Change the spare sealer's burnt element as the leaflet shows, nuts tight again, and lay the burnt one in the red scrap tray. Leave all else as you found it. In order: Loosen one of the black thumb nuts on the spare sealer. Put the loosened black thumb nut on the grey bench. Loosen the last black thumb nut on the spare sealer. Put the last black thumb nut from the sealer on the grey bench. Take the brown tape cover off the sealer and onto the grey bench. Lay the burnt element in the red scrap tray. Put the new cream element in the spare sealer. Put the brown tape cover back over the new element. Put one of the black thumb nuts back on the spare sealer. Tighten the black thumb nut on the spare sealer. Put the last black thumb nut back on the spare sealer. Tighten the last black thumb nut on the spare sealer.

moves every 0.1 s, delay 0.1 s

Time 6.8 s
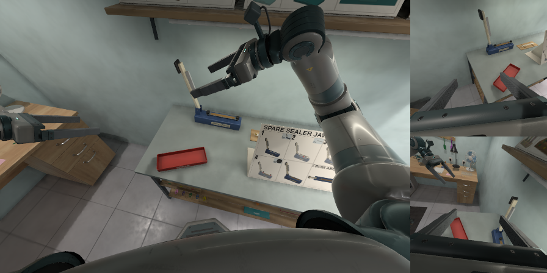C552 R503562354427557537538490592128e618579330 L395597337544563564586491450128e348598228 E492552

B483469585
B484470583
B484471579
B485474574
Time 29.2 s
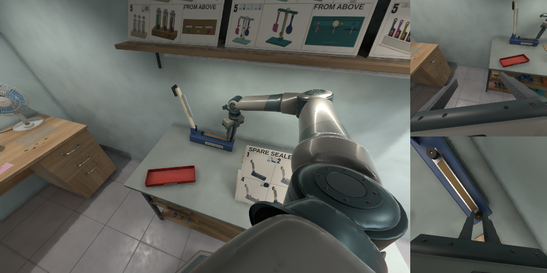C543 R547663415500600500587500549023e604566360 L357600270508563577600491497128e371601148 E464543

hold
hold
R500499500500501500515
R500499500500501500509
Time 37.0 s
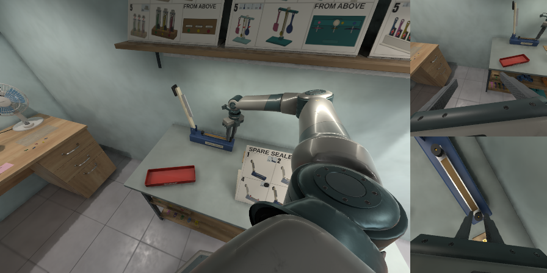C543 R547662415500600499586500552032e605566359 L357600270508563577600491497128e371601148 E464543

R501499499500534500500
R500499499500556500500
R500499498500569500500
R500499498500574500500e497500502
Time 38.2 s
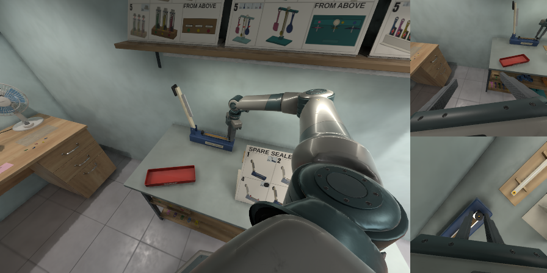C543 R547662415500600500517500402032e605565359 L357599270508563577600491497128e370601148 E464543

R501499498499575500500
R501499499499575500500
R500499499499575500500
R500499499500575500500
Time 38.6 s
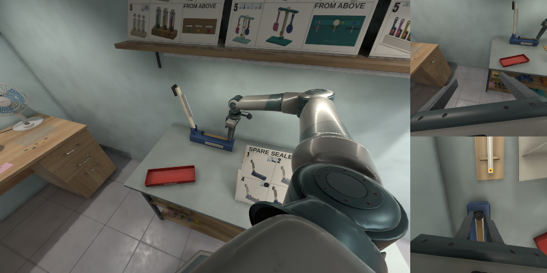C543 R547662415500600500439500421032e605565359 L357599270508563577600491497128e370601148 E464543

R500499499500575500500e498500501
R501499499500575500500
R500498499500575500500
R500499499500575500500
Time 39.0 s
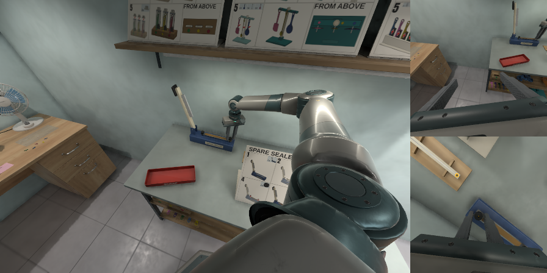C543 R547662415500600500400500492032e605566359 L357600270508563577600491497128e371601148 E464543

R500499499500575500500e497500502
R501499499500575500500
R501499499500575500500
R501499499500571500500
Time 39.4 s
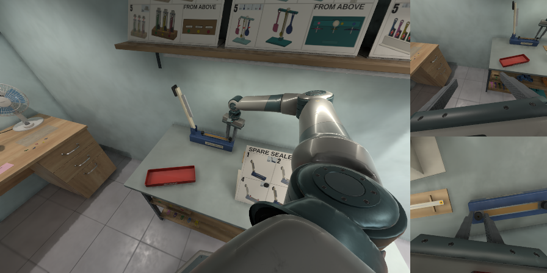C543 R547663415500600500427500569032e605566359 L357600270508563577600491497128e371601148 E464543

R500499499500564500500
R500499499500548500500
R500499500500529500500
hold
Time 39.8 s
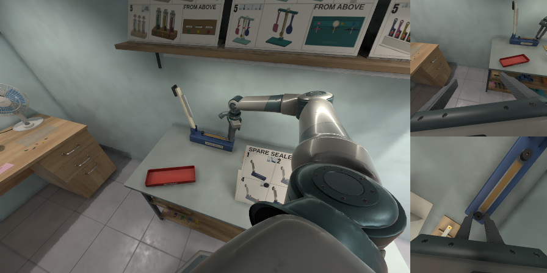C543 R547663415500600500492500600032e605567359 L357600270508563577600491497128e371601148 E464543

hold
R500499499500501500468
hold
hold
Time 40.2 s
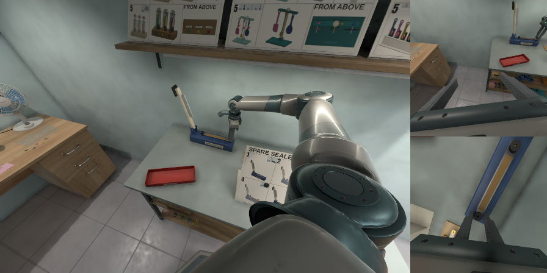C543 R547663415500600499503501600025e605567359 L357600270508563577600491497128e371601148 E464543

hold
R501499500501487500500e499497501
R501499500501465500500
R501499500501444500500
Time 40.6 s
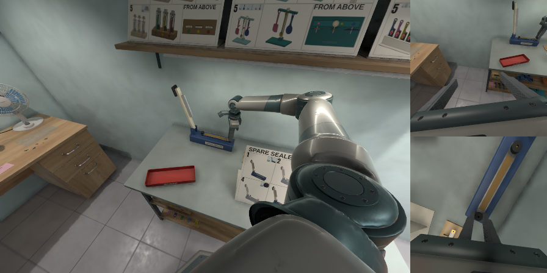C543 R547663415500600499497501600023e605567359 L357600270508563577600491497128e371601148 E464543

R501499500501431500500
R501499500501427501500e499498501
R500499500501425501500
R500499500501425501500
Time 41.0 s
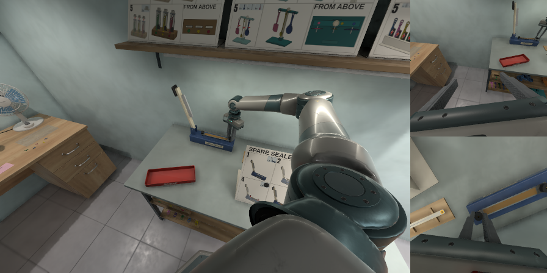C543 R547663415500600499431501573023e605567359 L357600270508563577600491497128e371601148 E464543

R500499500501425500500
R500499500501425501500
R500499500501425501500e499499501
R500499500500425501500
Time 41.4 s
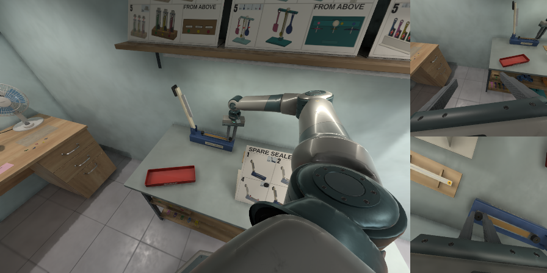C543 R547663415500600499400500508023e605566359 L357600270508563577600491497128e371601148 E464543

R500499500500425501500
R500499500500425501500
R500499500501425501500e499499501
R500499500501425501500
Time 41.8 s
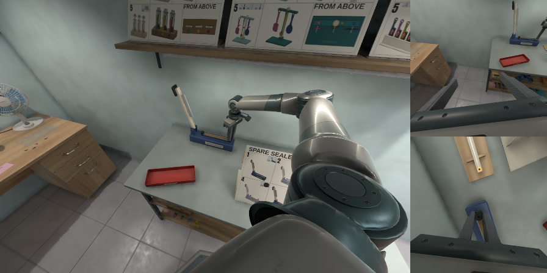C543 R548662415500600499434500424023e605566359 L357600270508563577600491497128e371601148 E464543

R499499500500425501500
R499499500500425501500
R499499500500425501500e498499501
R499499500500425501500
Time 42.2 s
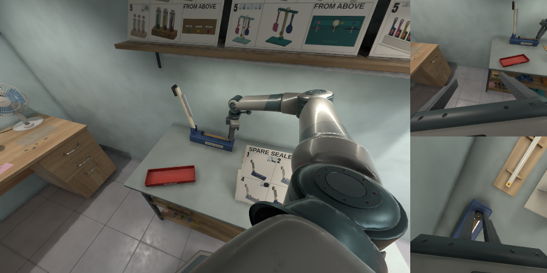C543 R548662415500600500512500401023e605566359 L357600270508563577600491497128e370601148 E464543

R499499499500425501500
R500499499500425500500
R500499499500425500500e497499502
R500499499500425500500
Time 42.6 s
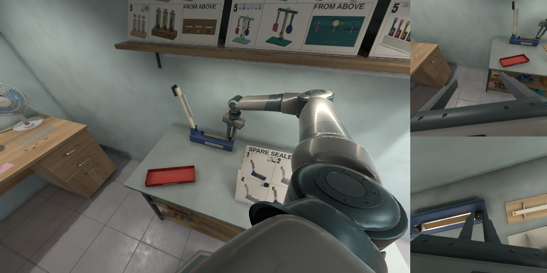C543 R547662415500600500581500442023e605566359 L357600270508563577600491497128e370601148 E464543

R500499499500425500500
R500499499500429500500
R500499499500436501500
R500499499500451501500
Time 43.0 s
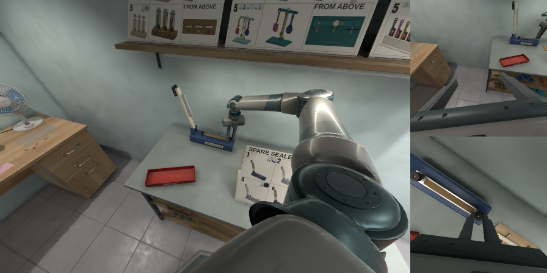C543 R547662415500600500598500520023e605566359 L357600270508563577600491497128e371601148 E464543

R500499499500470500500
hold
hold
hold
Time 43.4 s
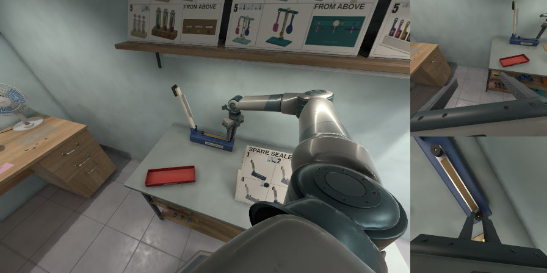C543 R547662415500600500586500552023e605566359 L357600270508563577600491497128e371601148 E464543

hold
R500499499500500500515
R500499499500500500509
hold
hold
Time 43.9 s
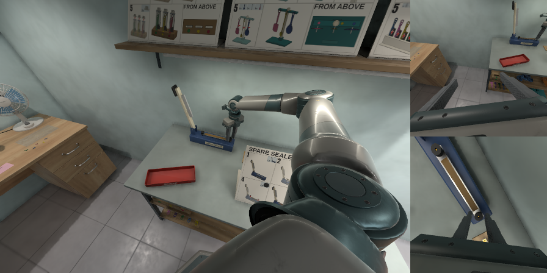C543 R547662415500600500585500552033e605566359 L357600270508563577600491497128e371601148 E464543

R501499499500504500500
R501499499500523500500e497498502
R501499499500546500500
R500498500500564500500
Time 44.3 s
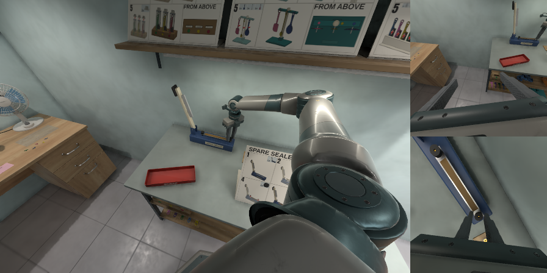C543 R547662415500600500586500550032e605566359 L357600270508563577600491497128e371601148 E464543

R500499499500572500500
R501499499500574500500e499499501
R501499499500575500500
R501499499500575499500
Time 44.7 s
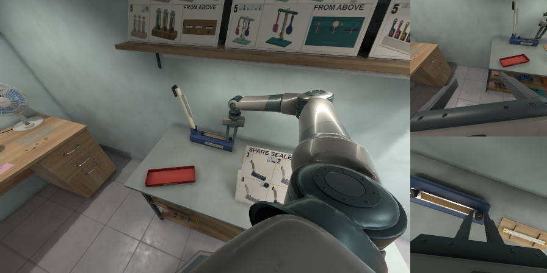C543 R547663415500600500597500475032e605566359 L357600270508563577600491497128e371601148 E464543

R500499499500575499500
R500499499500575499500
R500499499500575500500e497500502
R500499499500575500500
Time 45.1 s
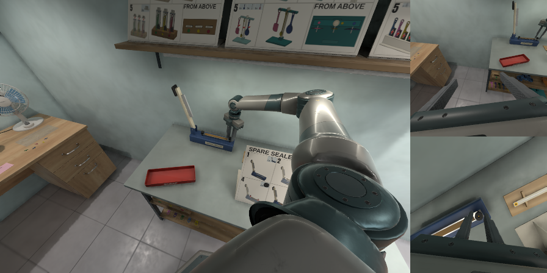C543 R547662415500600500547500412032e605566359 L357600270508563577600491497128e371601148 E464543

R500499499500575500500
R501499499500575500500
R501499499500574500500e497500502
R501499499500574500500
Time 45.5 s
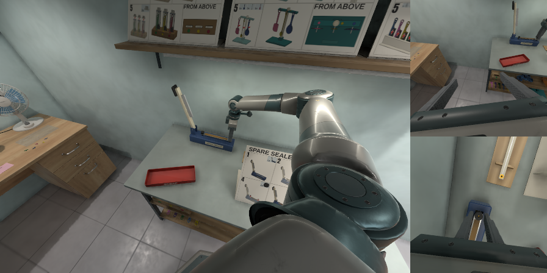C543 R547662415500600500466500406032e605566359 L357600270508563577600491497128e371601148 E464543

R500499499500575500500
R500499499500575500500
R500499499500575500500
R500499499500575500500e497500502
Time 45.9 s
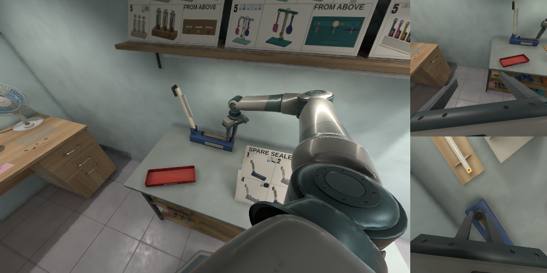C543 R547663415500600500408500462032e605566359 L357600270508563577600491497128e371601148 E464543

R501499499500575500500
R500498499500575500500
R501499499500575500500
R501499499500575500500e497500502
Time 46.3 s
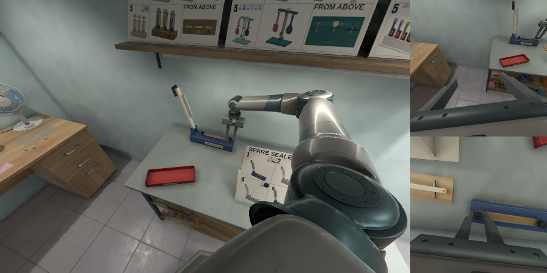C543 R547663415500600500410500543032e605566359 L357600270508563577600491497128e371601148 E464543

R501499499500574500500
R500499499500567500500
R500499499500557500500
R500499499500539500500
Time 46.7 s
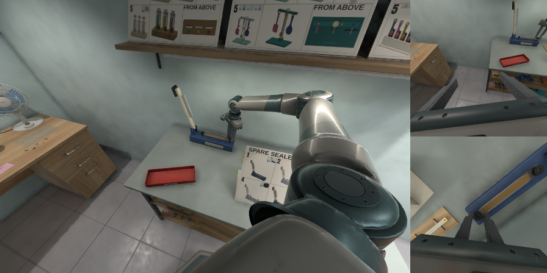C543 R547663415500600500461500592032e605566359 L357600270508563577600491497128e371602148 E464543

hold
hold
R501499499500502500468
hold
